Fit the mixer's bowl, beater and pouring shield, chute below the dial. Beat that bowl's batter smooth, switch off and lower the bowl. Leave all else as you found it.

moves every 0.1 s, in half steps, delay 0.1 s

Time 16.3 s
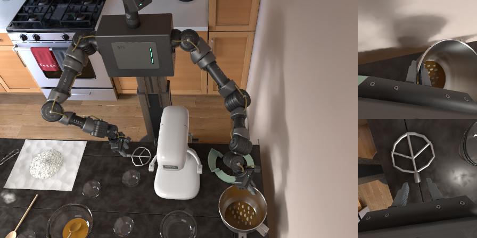C552 R395877484523597498492500400046e324780485 L564851400547578459447489416007e551787494

L467436475492532506500
L463440474494540505500
L463440474493540504500
L458446475491538505500
L451456478494538505500
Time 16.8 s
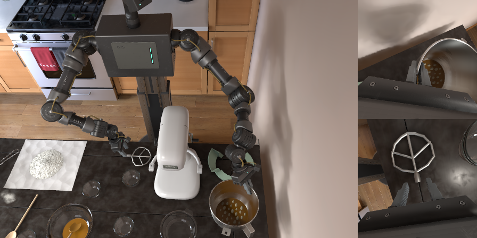C552 R395877484523597498492500400046e323780485 L556837394530579446424486437007e555781494

L442464480494540505500
L438472481494540505500
L432484483495538507500
L428488484496538508500
L429490486496538508500
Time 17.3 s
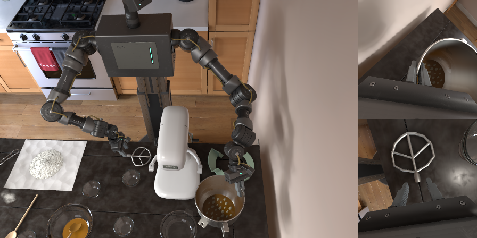C552 R395877484523597498492500400046e323780485 L541832389509579439407486467007e555779491

L427490487495540507500
L423492491497540505500
L418496497498538507500
L414502503499538508500
L413504507499538508500
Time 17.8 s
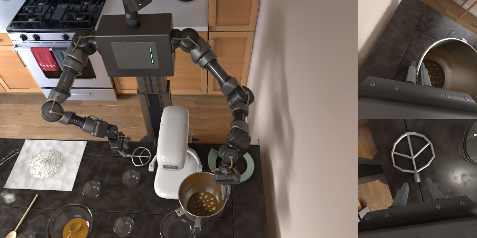C552 R395877484523597498492500400046e323780485 L522833386488579439401486502007e550778487

L412508513501536507500
L416508514501534507500
L417506516501532507500
L426502517501528507500
L427500518502524509500
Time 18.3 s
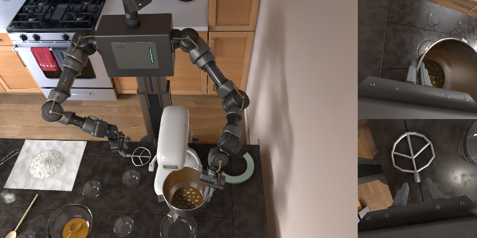C552 R395877484523597498492500400046e324780485 L501836388470579446406486533007e544780483

L433500519502522509500
L440500518504520507500
L450500518505516509500
L470496511505508509500
hold
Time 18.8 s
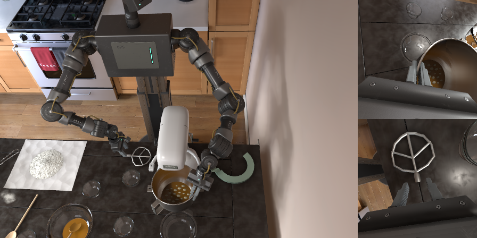C552 R395877484523597498492500400046e323780485 L486838391459578453414484549007e539781480

L501492504504500507500
hold
L501492504505500509500
hold
hold
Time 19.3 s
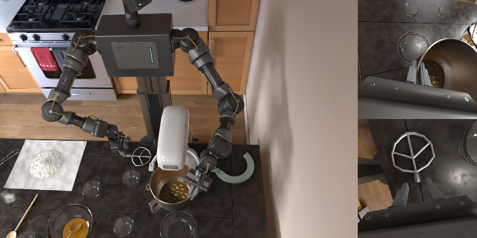C552 R395877484523597498492500400046e323780485 L486839391458578453414483549007e540781480

L496494524504502507500e507512512
L497496547506504508500e519518526
L498500567e532520536
L499494571505504506500e539512538
L500492570e541510541
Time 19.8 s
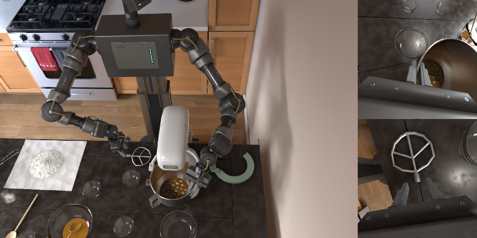C552 R395877484523597498492500400046e323780485 L486839402457579455415483550007e545785487

L502488566e539506538
L503486560e536504535
L504490559e532502533
L504490549e527498527
L503492542e522500523
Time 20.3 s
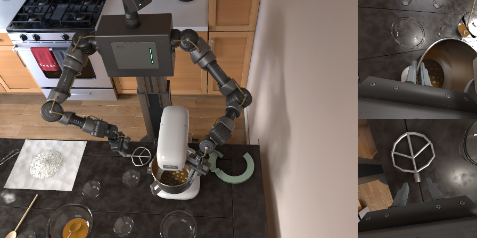C552 R395877484523597498492500400046e323779485 L486838415457579456416482551007e553786496

L501494536e519500520
L501496533e515500519
L499502521e509500511
L500506510e502502506
L498514504e498506504
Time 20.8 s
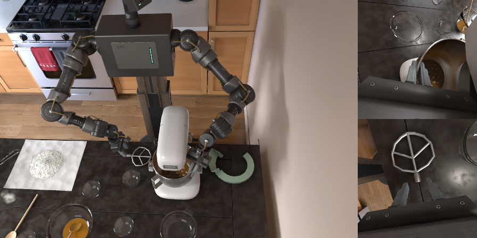C552 R395877484523597498492500400046e323780485 L487839421457579456416483551007e556787500

L500514503e497508505
L498516504e497508505
L498512504e498506504
L499506506e500502503
Le503502503
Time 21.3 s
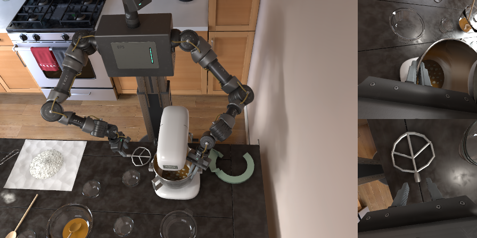C552 R395877484523597498492500400046e324780485 L487843421458579455415483551007e555789501

hold
hold
hold
L501494502504500507500
hold
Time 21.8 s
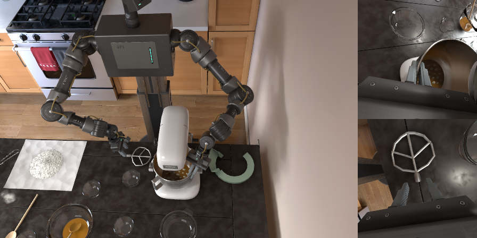C552 R394877484523597498492500400046e323780485 L487843421458579456416483551007e555789500

L501494502
hold
hold
L500494503505500506500
hold
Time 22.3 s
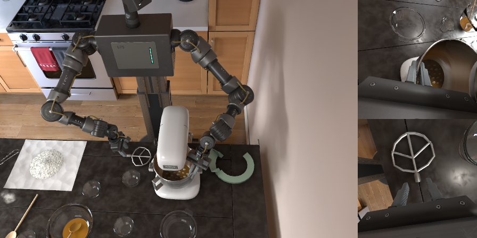C552 R395877484523597498492500400046e323780485 L488843421458580457415483551007e555788500

hold
L500492503
hold
L500494503505500506500
hold
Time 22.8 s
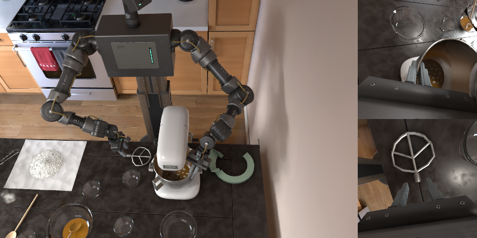C552 R395877484523597498492500400046e323780485 L488844421458580457415483550007e555788500

hold
hold
R506516501498502501500 L500498503498500501533
R510534500
R511544501
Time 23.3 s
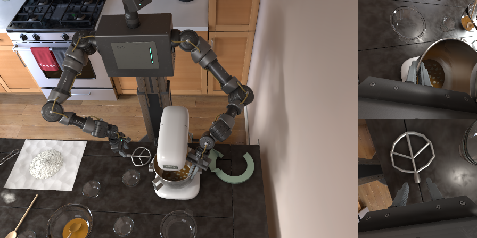C552 R396880484522597497491499400046e325782486 L488843421459580456415485551007e555788500

R509542498500500503500 L500498503
R507538499 L503494510498500504500
R507532499500500500460 L510484518
R506518501499500498460 L519472523
R501504502500500500460 L523464525
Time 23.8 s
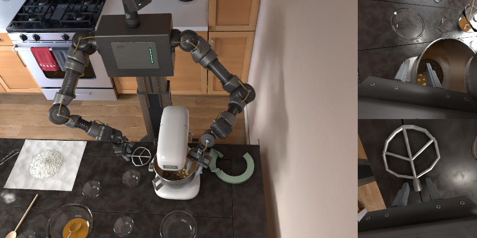C552 R398889483521598497491499400022e329787487 L490839424457578455415483551040e559787503

R498498501500500500471 L529456526
R499498498 L536452528
L550454523
L562462519
L561474512
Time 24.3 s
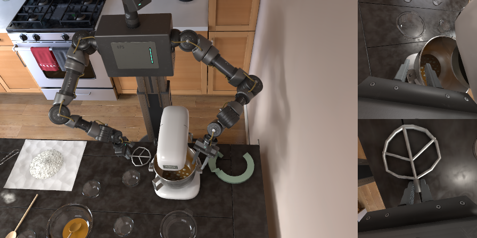C552 R397889483521598497491499400018e329787487 L500829430457578455415483551040e569778509

L551484505
L530492502
hold
L500500500
hold
